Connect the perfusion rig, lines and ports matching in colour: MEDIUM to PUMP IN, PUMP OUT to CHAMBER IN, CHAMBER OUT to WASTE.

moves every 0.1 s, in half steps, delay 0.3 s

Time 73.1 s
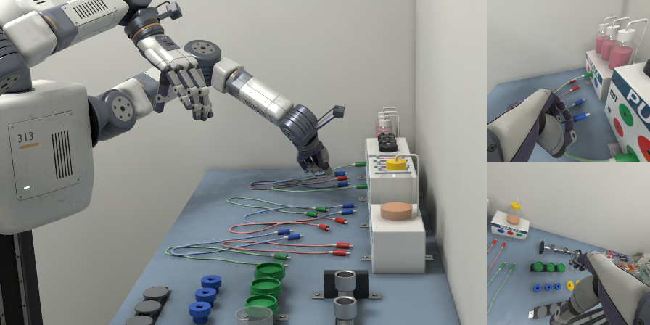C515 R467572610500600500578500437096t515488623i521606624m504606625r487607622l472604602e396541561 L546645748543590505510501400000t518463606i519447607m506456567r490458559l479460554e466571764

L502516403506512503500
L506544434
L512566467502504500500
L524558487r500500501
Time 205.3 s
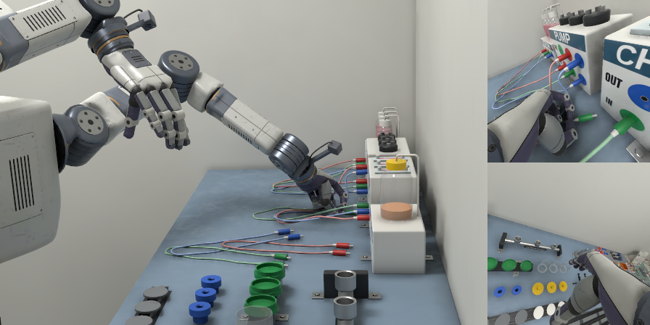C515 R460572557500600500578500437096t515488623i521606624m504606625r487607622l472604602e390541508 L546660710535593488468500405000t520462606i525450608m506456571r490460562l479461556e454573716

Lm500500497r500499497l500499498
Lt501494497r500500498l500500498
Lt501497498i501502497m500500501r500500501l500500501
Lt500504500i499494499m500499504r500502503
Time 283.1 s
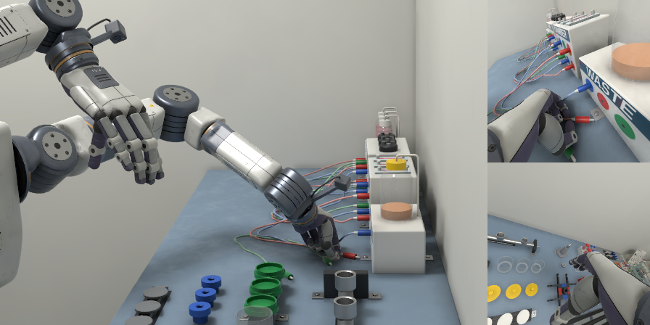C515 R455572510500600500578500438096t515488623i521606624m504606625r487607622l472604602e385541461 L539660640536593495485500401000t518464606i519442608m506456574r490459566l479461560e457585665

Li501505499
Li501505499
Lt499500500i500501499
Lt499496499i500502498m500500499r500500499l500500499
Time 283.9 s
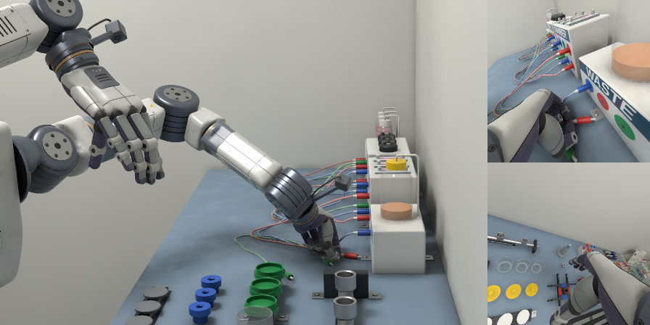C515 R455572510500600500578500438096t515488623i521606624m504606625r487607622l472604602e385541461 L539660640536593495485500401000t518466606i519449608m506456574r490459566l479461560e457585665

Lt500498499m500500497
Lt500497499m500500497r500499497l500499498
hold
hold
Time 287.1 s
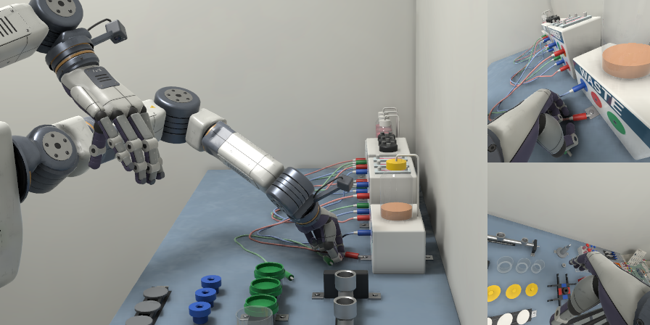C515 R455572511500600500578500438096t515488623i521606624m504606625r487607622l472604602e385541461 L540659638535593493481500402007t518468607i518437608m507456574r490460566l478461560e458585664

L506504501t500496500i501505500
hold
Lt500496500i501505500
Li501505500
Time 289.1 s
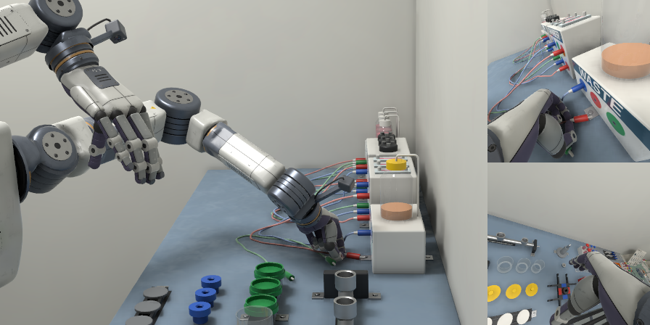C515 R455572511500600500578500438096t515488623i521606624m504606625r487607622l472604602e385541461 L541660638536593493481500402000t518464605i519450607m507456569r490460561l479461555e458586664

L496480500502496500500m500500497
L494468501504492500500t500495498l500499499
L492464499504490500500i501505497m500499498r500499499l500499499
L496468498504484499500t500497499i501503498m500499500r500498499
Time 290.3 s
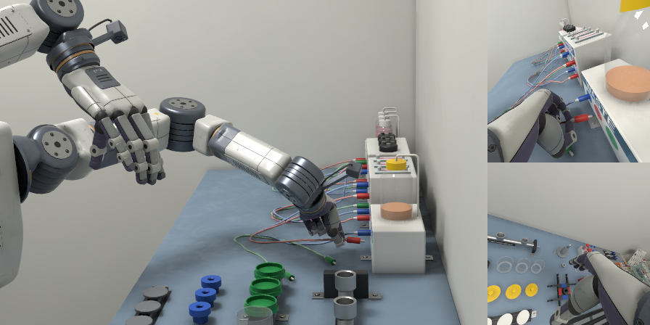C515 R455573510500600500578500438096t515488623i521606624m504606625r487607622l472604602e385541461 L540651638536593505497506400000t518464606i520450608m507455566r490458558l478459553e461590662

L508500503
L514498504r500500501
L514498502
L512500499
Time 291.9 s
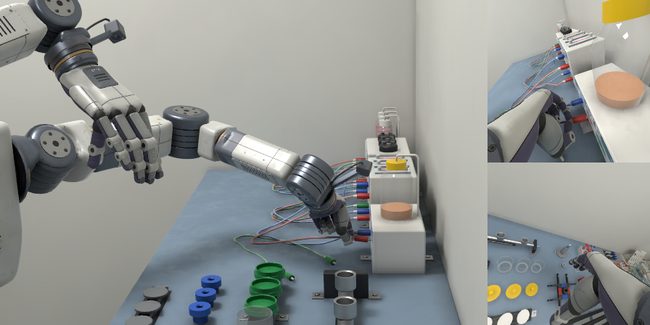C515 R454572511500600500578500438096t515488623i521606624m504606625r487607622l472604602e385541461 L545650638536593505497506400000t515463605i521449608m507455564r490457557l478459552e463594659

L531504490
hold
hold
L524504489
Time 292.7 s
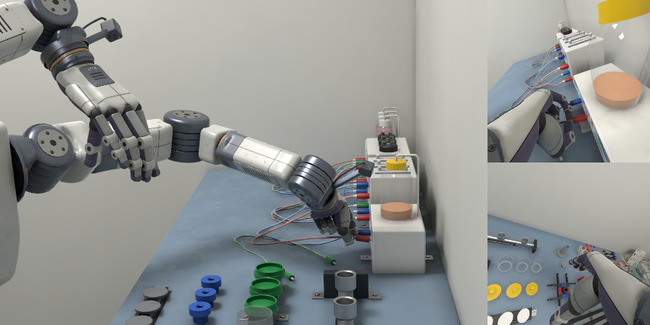C515 R453572511501600500578500438096t515488623i521606624m504606625r487607622l472604602e385541461 L546650637536593505498507400000t515463604i522450607m507454563r490457556l478458551e464596658

hold
hold
L513502494
L515502490
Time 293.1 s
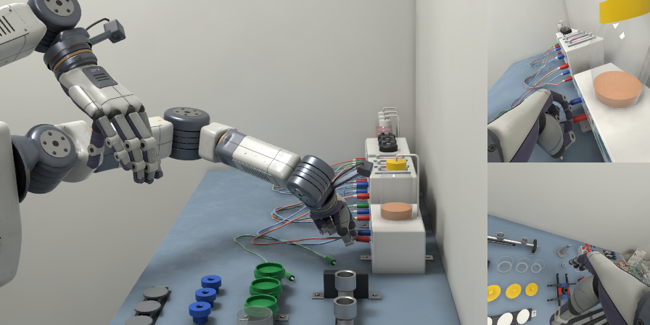C515 R454572511500600500578500438096t515488623i521606624m504606625r487607622l472604602e385541461 L546651637536593505498506400000t516463605i522450607m507454563r490457556l478458551e463595659

L517502490
L521502491
hold
hold
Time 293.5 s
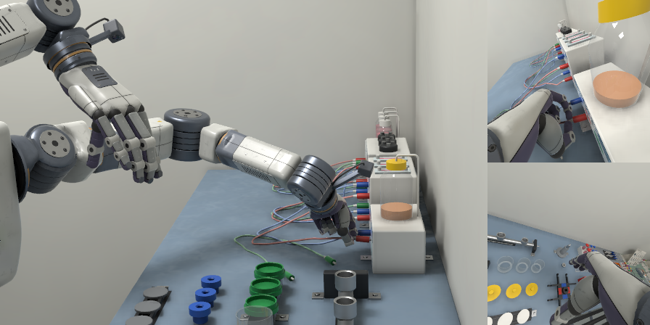C515 R454572511500600500578500438096t515488623i521606624m504606625r487607622l472604602e385541461 L546651637536593505498506400000t516463605i522450607m507454563r490457556l478458551e464595659

hold
L523502491
L524502489
L526502487
L528504487
hold
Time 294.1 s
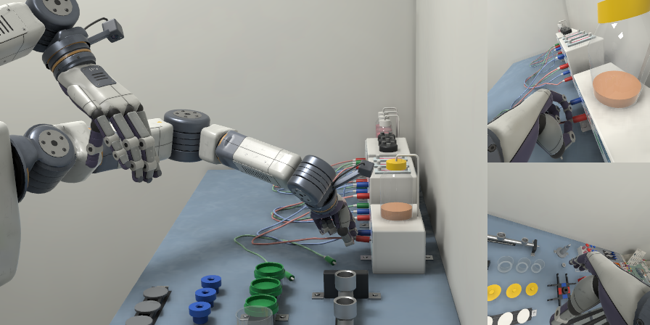C515 R454572511500600500578500438096t515488623i521606624m504606625r487607622l472604602e385541461 L546651637536593505498506400000t516463605i522450607m507454563r490457556l478458551e464596658

hold
hold
L528504487
L530504486
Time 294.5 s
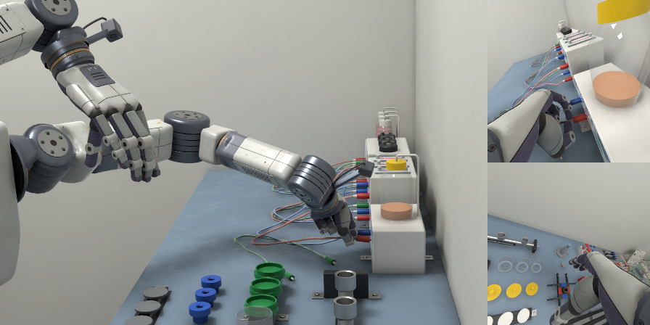C515 R453572511501600500578500438096t515488623i521606624m504606625r487607622l472604602e385541461 L546650637536593506498507400000t516463605i522450607m507454563r490457556l478458551e464596658

hold
L530504486
L530502488
L530502488
hold
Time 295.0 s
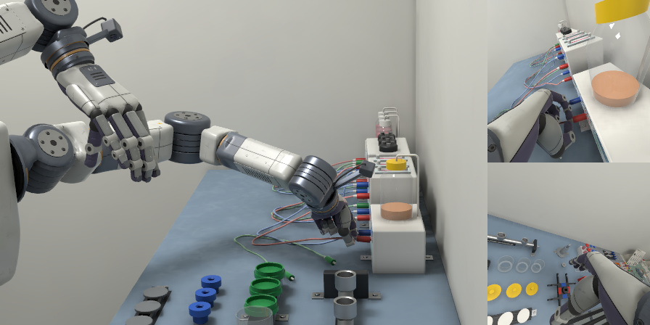C515 R454572511501600500578500438096t515488623i521606624m504606625r487607622l472604602e385541461 L546651637536593506498507400000t516463605i522450607m507454563r490457556l478458551e465597658

hold
hold
L532502486
L534502486
L536502486
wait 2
L536502486
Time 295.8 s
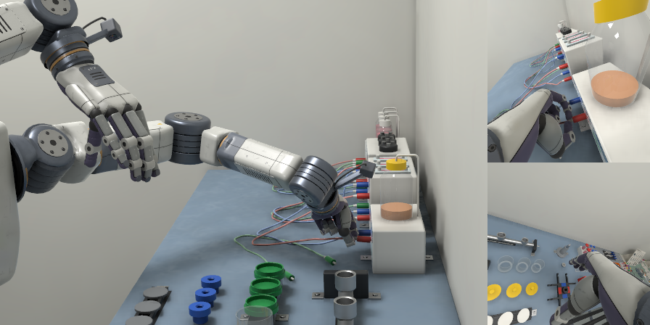C515 R453572511501600500578499438096t515488623i521606624m504606625r487607622l472604602e385541461 L546651637536593506498507400000t516463605i522450607m507454563r490457556l478458551e465597657

L538502485
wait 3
L528502489
L517502494
L508502499
L500502500
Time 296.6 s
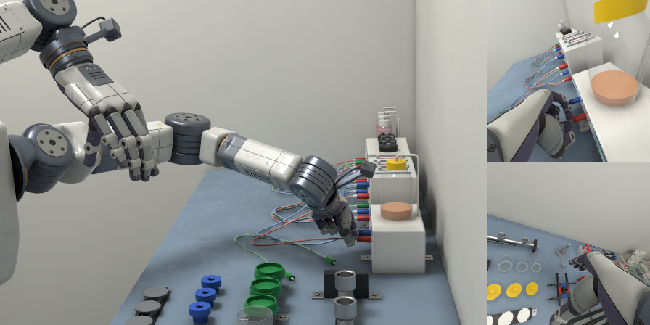C515 R453572511501600500578499438096t515488623i521606624m504606625r487607622l472604602e385541461 L546651637536593506498507400000t516463605i522450607m507454563r490457556l478458551e465598657

L500502500
hold
hold
hold
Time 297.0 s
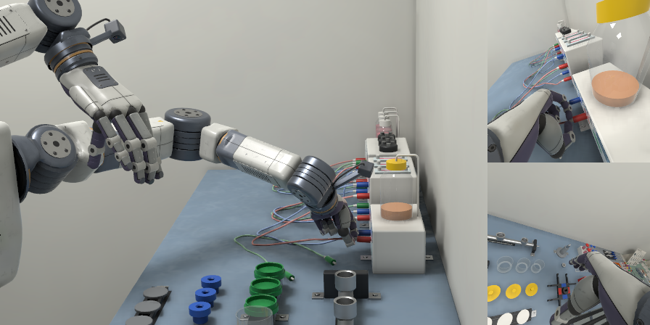C515 R455572510500600500578500438096t515488623i521606624m504606625r487607622l472604602e385541461 L546651637537593505497506400000t516463605i522450608m507454563r490457556l478458551e463595659

L508500497
L515498496
L521498495
L529502493
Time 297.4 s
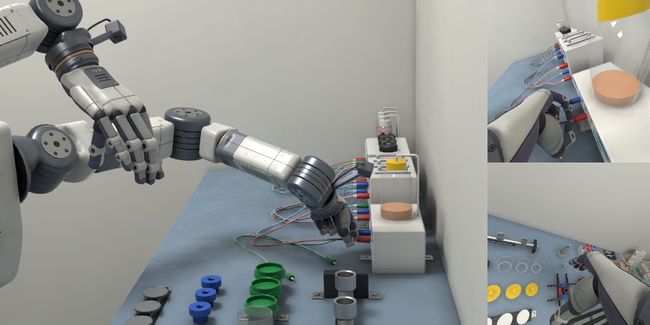C515 R455572510500600500578500438096t515488623i521606624m504606625r487607622l472604602e385541461 L546651637536593505497506400000t516463605i522450608m507454563r490457556l478458551e463595659

L535502490
L540502489
hold
hold
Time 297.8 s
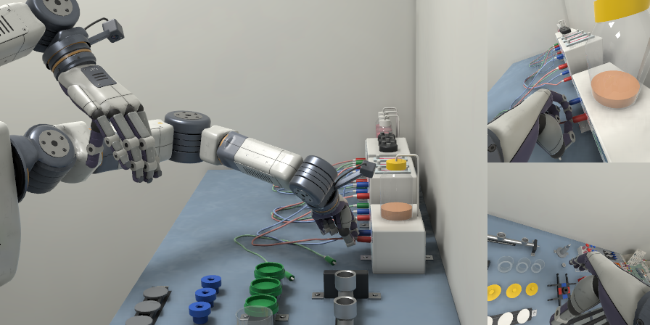C515 R454572511500600500578500438096t515488623i521606624m504606625r487607622l472604602e385541461 L546651637535593505498506400000t515464605i522450607m507454563r490457556l478458551e464597658

hold
L525494491
L515494494
L504494497
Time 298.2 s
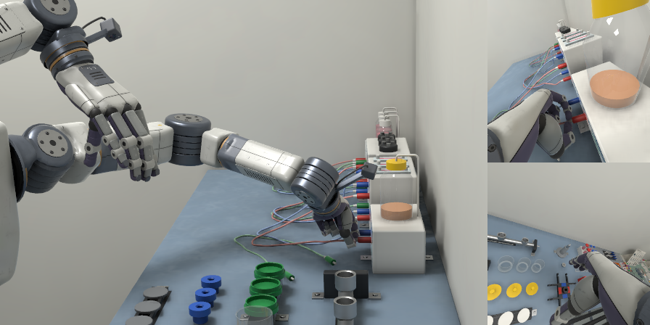C515 R453572511501600500578499438096t515488623i521606624m504606625r487607622l472604602e385541461 L547652637535593506498507400000t515464605i522451606m507454563r490457556l478458551e465598657

L498492498
L496494498
L498496498500500500500t503494497
Li498507495
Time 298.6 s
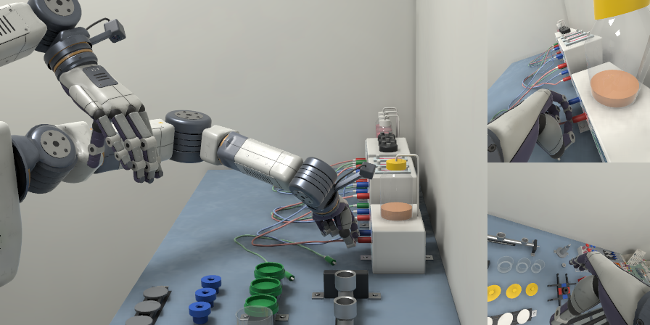C515 R455572511500600500578500438096t515488623i521606624m504606625r487607622l472604602e385541461 L547651637536593505497506400000t515464606i522450608m507454563r490457556l478458551e464596659

hold
hold
L500498498
L502500498
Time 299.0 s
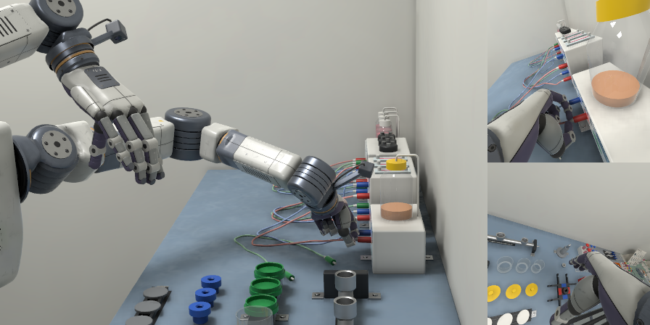C515 R455572510500600500578500438096t515488623i521606624m504606625r487607622l472604602e385541461 L546651637537593505497506400000t516464606i523450608m507454563r490457556l478458551e463595659

Lt501500500i496500497m500501503r500501502l501501501
Lt500511501i495487500m499502507r500503504l501501503
Lt499518501i495475500m499500508r500502508l501503506
Lt499517501i496475500m500501508l501502506
Lt499512501m500500506r500500505
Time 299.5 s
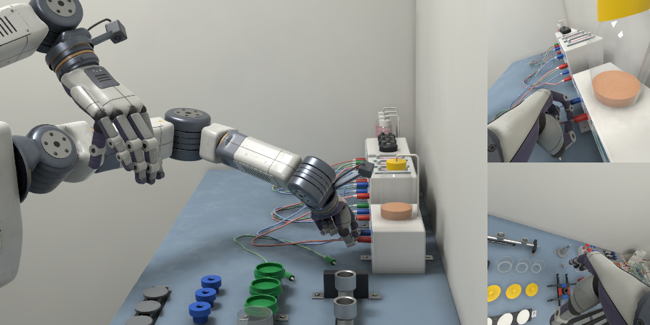C515 R455572511500600500578500438096t515488623i521606624m504606625r487607622l472604602e385541461 L546651637537593505497506400000t516464606i523450608m507455563r490457557l478458552e463595659

Lt500505500l500500502
Lr500500502l500500502
L498496500t501493499i500506500r500500501l500500501
L492480501t502489499i501511500
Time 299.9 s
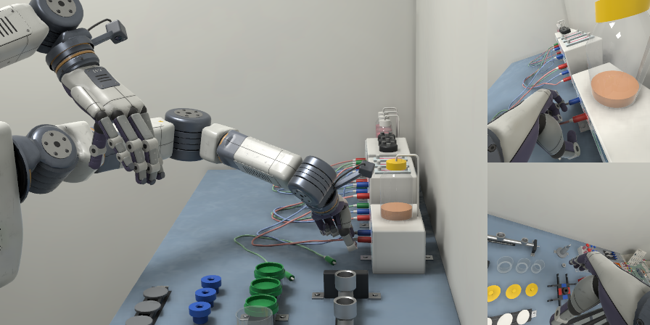C515 R455572511500600500578500438096t515488623i521606624m504606625r487607622l472604602e385541461 L546651637537593505497506400027t515482607i517424607m506456573r490460564l479461558e463595659

L484464502500502500500t501489500i501512501
L471464505500510500500t501492500i501510501
L461474505500520502500i501505500
L461486507500530504500t501497500i501504500
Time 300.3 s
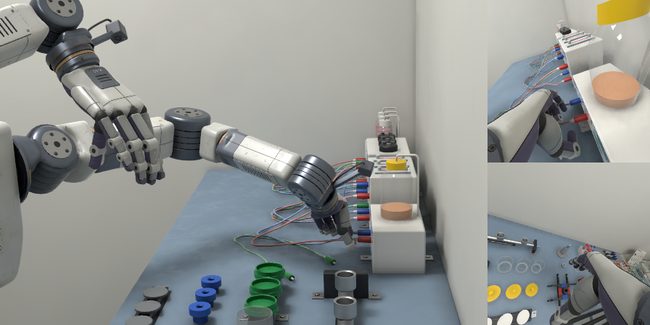C515 R455573511500600500578500438096t515488623i521606624m504606625r487607622l472604602e385541461 L546649637536593505497506400022t516478607i517428607m506456575r490460566l479461560e463594660

L465494506498534504500t500503500i500502499e452438530
L469500504498534504500t500502499i501505499m500500498r500500499l500500499e455442523
L475502503498534502500t500499500i500501500m500500499r500501500l501500500e457448519
L480502502500536502500t500498499i500502499r500500499
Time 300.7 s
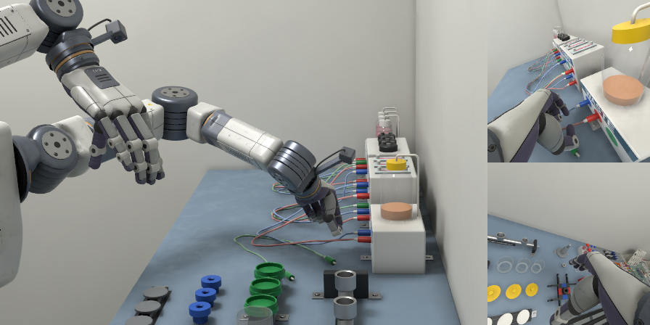C515 R455572511500600500578500438096t515488623i521606624m504606625r487607622l472604602e385541461 L539644638536593500484506401009t517470607i518437608m506456575r490460566l479461560e456583665

L482502502500536504500t500496500i499498500m500500501r500500501l500500501
L482504502500534504500
L482502502498534504500
L484502502498534502500
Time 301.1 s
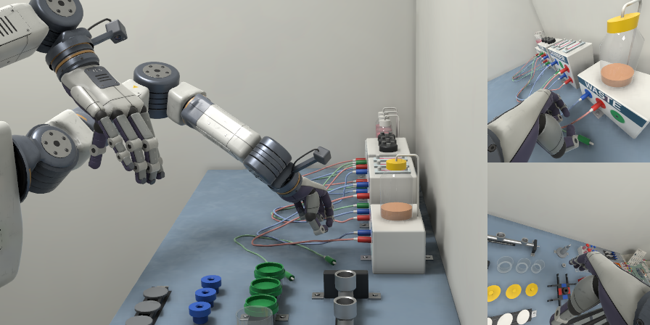C515 R455572511500600500578500438096t515488623i521606624m504606625r487607622l472604602e385541461 L533644638533594490459505409007t518470607i518440607m506456573r490460566l479461559e447571669

L486506502498534502500
L490510501500534502500
L496512500500536502500
L498516500500536504500
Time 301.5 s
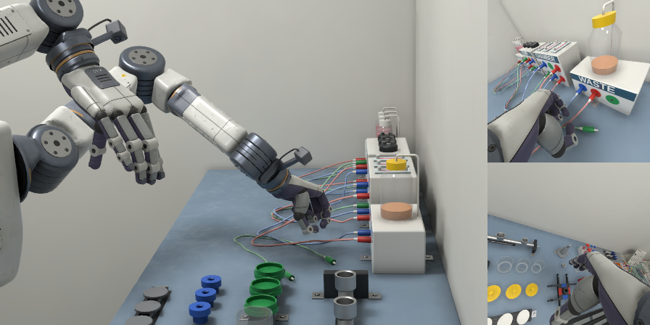C515 R455573511500600500578500438096t515488623i521606624m504606625r487607622l472604602e385541461 L529645638527595482438503422006t518468606i518438607m506456574r490460566l478461560e440564671

L498516500500532504500
L500510502498520502500
hold
L500502500
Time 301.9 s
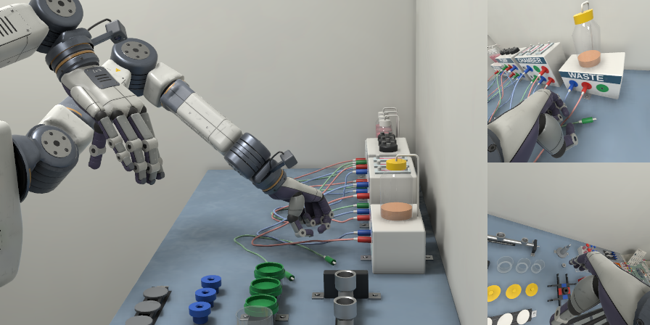C515 R455572511500600500578500438096t515488623i521606624m504606625r487607622l472604602e385541461 L527647638520595475420501441006t518468606i518438607m506456574r490460566l478461560e436560671

hold
L500502496
L510512483
L520522470
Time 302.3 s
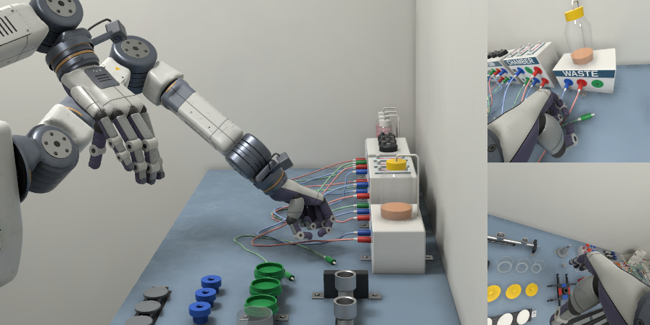C515 R455572511500600500578500438096t515488623i521606624m504606625r487607622l472604602e385541461 L527649638517595473415500448006t518468606i518438607m506456574r490460566l478461560e436559671

L523530475
L520532488
L512534499
L507530507i500500501
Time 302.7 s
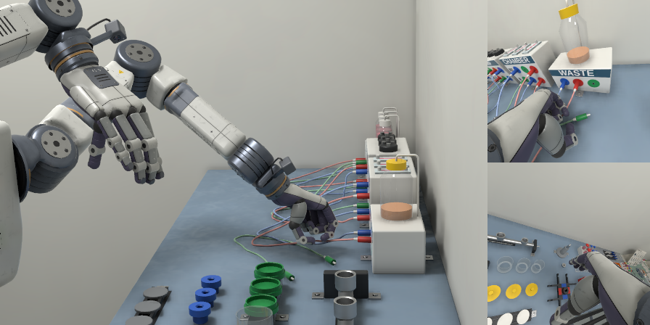C515 R455572511500600500578500438096t515488623i521606624m504606625r487607622l472604602e385541461 L529651635516595473415500448006t518468606i518438607m506456574r490460566l478461560e439563671

L501520512
L496512516
L497506512
hold
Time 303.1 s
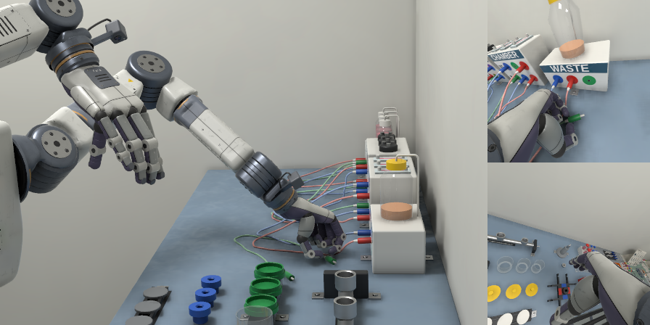C515 R455572511500600500578500438096t515488623i521606624m504606625r487607622l472604602e385541461 L532658634517595473415500448006t518468606i518438607m506456574r490460566l478461560e443568670

L500502502
hold
hold
L500504500502498500500
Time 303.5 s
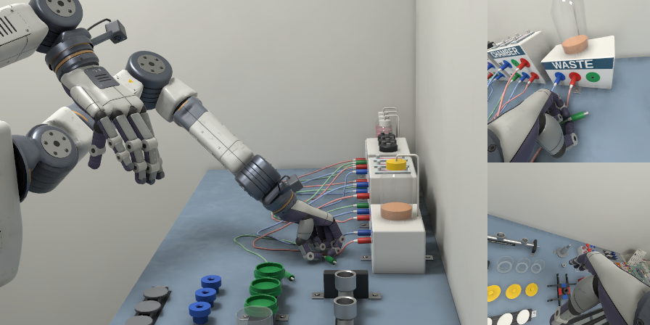C515 R455572510500600500578500438096t515488623i521606624m504606625r487607622l472604602e385541461 L532659636517595473415500448006t517468606i518438608m506456574r490460566l478461560e443568671

L502506502502496500500t500495500i500505500
hold
Lt500496500i500505500
Li501506500
Lt500499500
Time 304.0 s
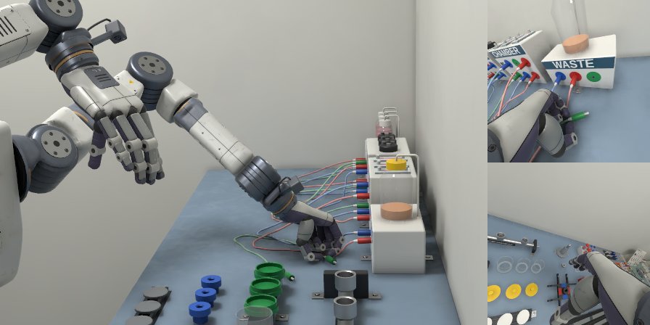C515 R455572510500600500578500438096t515488623i521606624m504606625r487607622l472604602e385541461 L532660636517595474416501446003t517466606i518440608m506456574r490460566l478461560e443568671

Li501506499
Lt500498500i500506499
Lt500501499i500503498
L498506500t501497498i501505497m500500499r500500498l501500499
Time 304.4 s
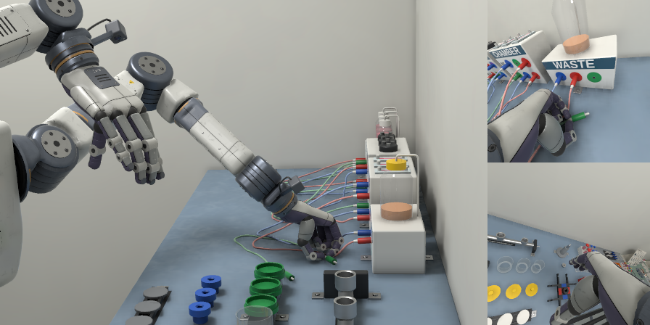C515 R455572510500600500578500438096t515488623i521606624m504606625r487607622l472604602e385541461 L532659636517595474416501446000t517463607i519445609m506456574r490460566l478461560e443568670

Lt501494497i502507496m500500497r500500497l501500497
Lt501493497
Lt500496498i500505498m500500497r500500497l501500497
Lm500500497r500500497l500500497
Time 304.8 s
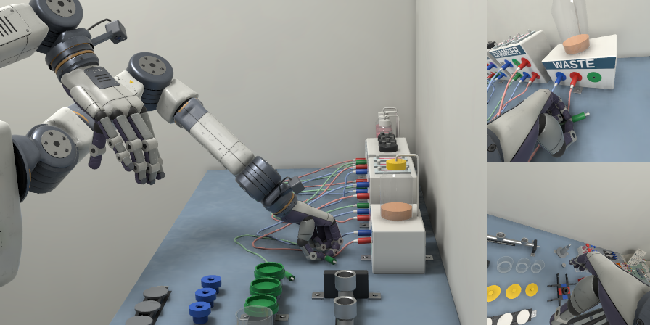C515 R455572510500600500578500438096t515488623i521606624m504606625r487607622l472604602e385541461 L532660636517595474416501446000t518463606i519447608m506456574r490460566l479461559e443568670

Lt500495498i500505497m500500497
Lt501496498m500500497r500500497l500500498
L498500500
L498482502
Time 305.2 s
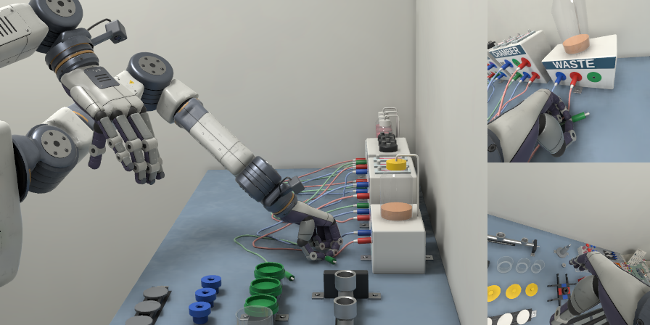C515 R455572510500600500578500438096t515488623i521606624m504606625r487607622l472604602e385541461 L532660636517595474416501446000t517463606i519447608m506456570r490460562l479461556e443568670

L496460501t500496498m500500499r500498499l500499499
L496442501
L496436503498498500500t501495497i501506497m500499498r500499499l500499499
L495432507498494502500t501494497m500499498r499499498l500499499
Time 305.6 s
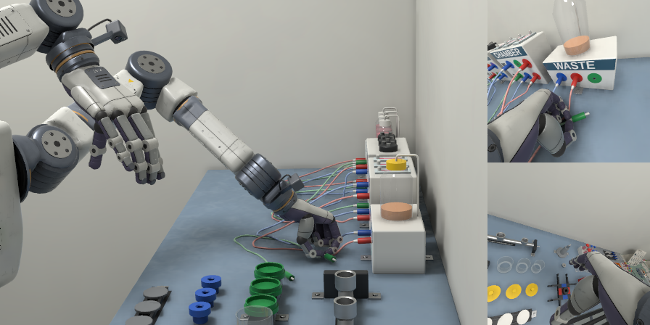C515 R455573511500600500578500438096t515488623i521606624m504606625r487607622l472604602e385541461 L532657637517595474416500446000t518463606i520448608m506456567r490460560l479461554e443567671

L494430513498488502500t500496498i500504498
L491430525498484502500m500501500r500499500
L488428535498478504500
L489426543496474503500m500501502r500500502l501500501
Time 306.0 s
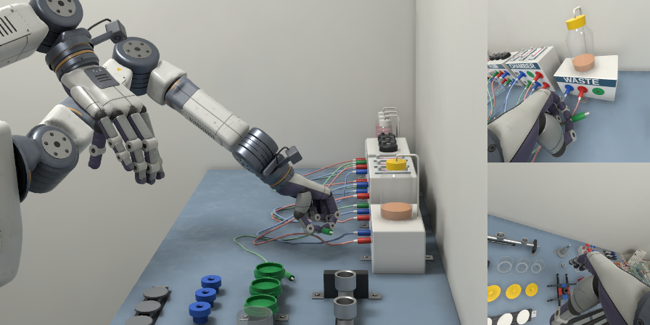C515 R455572511500600500578500438096t515488623i521606624m504606625r487607622l472604602e385541461 L531643638518595474417500444000t518463606i520448608m506455565r490458558l478459553e437560670

L490428547496470503500
L493436558496468503500
L498446568496466503500
L504464581496464503500
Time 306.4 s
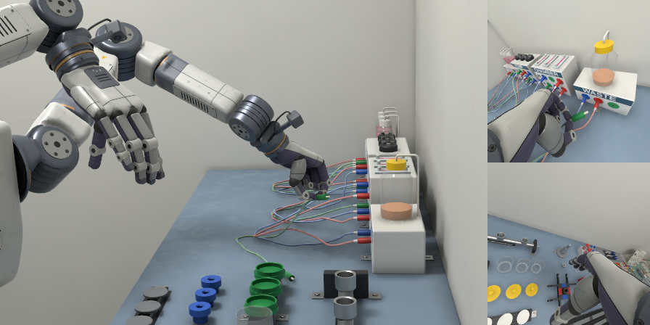C515 R455572511500600500578500438096t515488623i521606624m504606625r487607622l472604602e385541461 L528628645520595474428497431000t517463606i519448608m506456566r490458559l479459553e430552670

L509482588496464503500t501495497i501505497m500499499r500500499
L513496592496466503500
L517504593496466503500t501496498i501504498r500500498l500500499
L518516585496466503500
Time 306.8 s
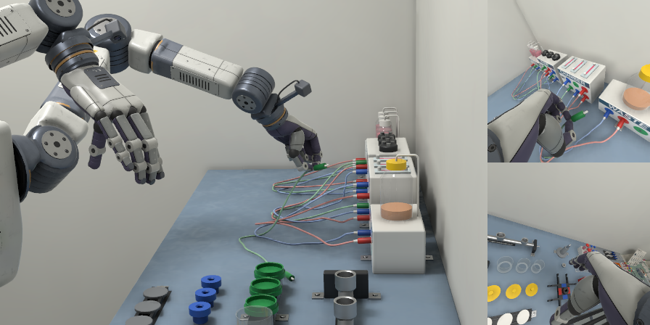C515 R455572510500600500578500438096t515488623i521606624m504606625r487607622l472604602e385541461 L528618661524594477448492415000t517463606i519448608m506456567r490458560l479459554e426547669

L521530571496464503500
L527554546496464503500
L532576522498464504500m500500501r500500501l500500501
L538578503498472504500
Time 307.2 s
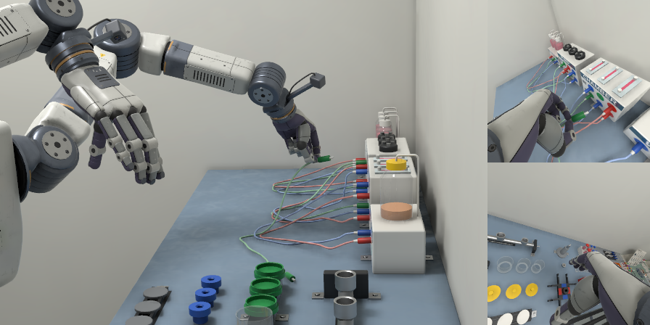C515 R455572511500600500578500438096t515488623i521606624m504606625r487607622l472604602e385541461 L532620679527594479471488405000t518463606i519448608m506456566r490458558l478459553e429550669

L543566495498480502500
L543544495500488500500
L537526494
L523510497
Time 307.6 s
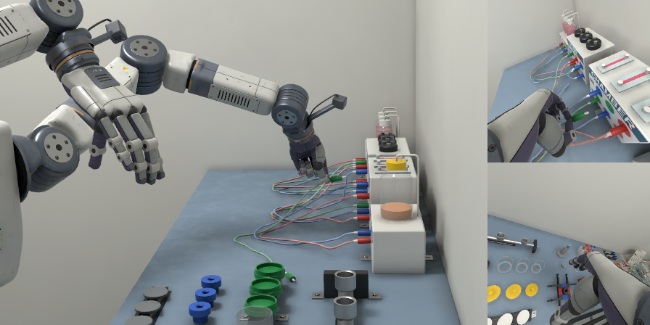C515 R455573510500600500578500438096t515488623i521606624m504606625r487607622l472604602e385541461 L539634684529594483494484401000t518463606i519448608m506456566r490458559l478459553e442559668

L508502499
hold
hold
hold
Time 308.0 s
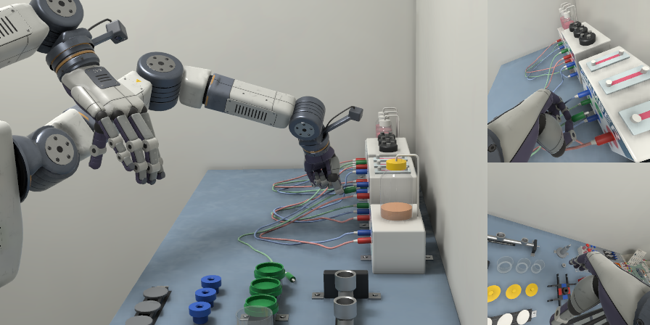C515 R455573511500600500578500438096t515488623i521606624m504606625r487607622l472604602e385541461 L545639683529594484497484401000t518463606i519448608m506456567r490458559l478459553e450568666

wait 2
L502498498501502512500
L502496498502504520500
L502498498502504516500
hold
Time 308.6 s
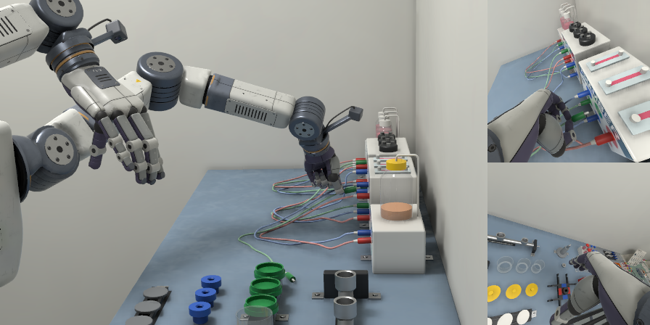C515 R455572511500600500578500438096t515488623i521606624m504606625r487607622l472604602e385541461 L545639683530594484497484401000t518463606i519448608m506456567r490458559l478459553e450568666

hold
hold
hold
hold
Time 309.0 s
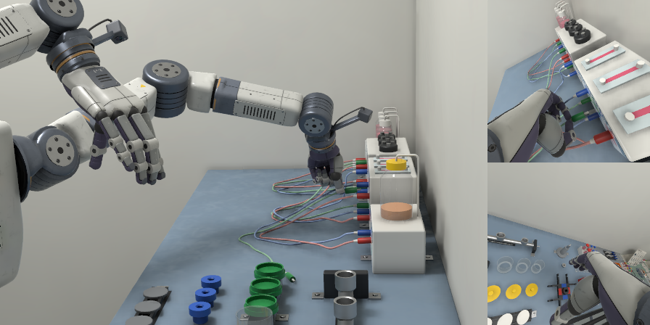C515 R455573511500600500578500438096t515488623i521606624m504606625r487607622l472604602e385541461 L545639683519597485497485401000t518463606i519448608m506456567r490458559l478459553e453572665

hold
hold
hold
L512496497
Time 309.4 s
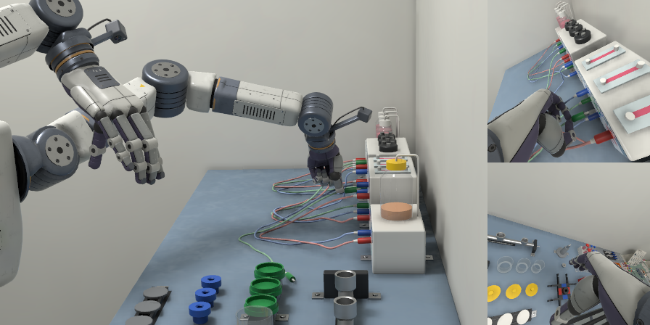C515 R455572511500600500578500438096t515488623i521606624m504606625r487607622l472604602e385541461 L545639683520597485497485401000t518463606i519448608m506456567r490458559l478459553e453572665

L523496497
L520500498
L514500500
L514498498
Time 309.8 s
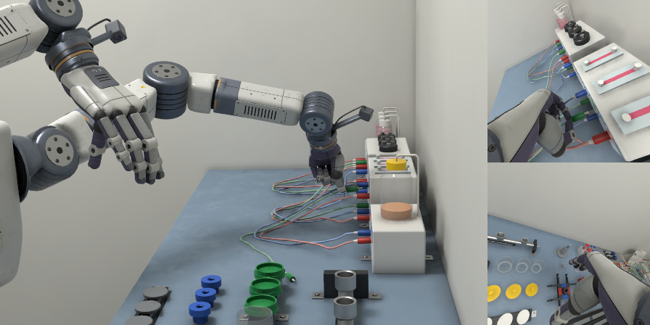C515 R455572511500600500578500438096t515488623i521606624m504606625r487607622l472604602e385541461 L547638682520597485496485401000t518463606i519448608m506456567r490458559l478459553e453572665

L517498496
L512500497
hold
Lt502495498i501505497
